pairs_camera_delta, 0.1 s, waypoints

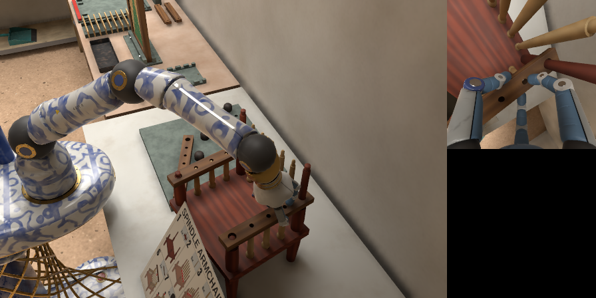R 141 140 1003, 30 53 79, 87 19 -46, 35, tips 0 -28 146, 18 10 144, -24 14 147. Base. Camera 1064, -1 -73 -68

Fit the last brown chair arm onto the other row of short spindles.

position x=+0 y=+4 z=+1 rotation rx=+0.0 ry=+0.0 rz=+0.1 grip=-16 thumb thumb_x=+0 thumb_y=+9 thumb_z=-3 index index_x=-2 index_y=-1 index_z=+0 middle middle_x=+8 middle_y=-10 middle_z=-4 | base forward=+1 left=+1 turn_left=+0.0
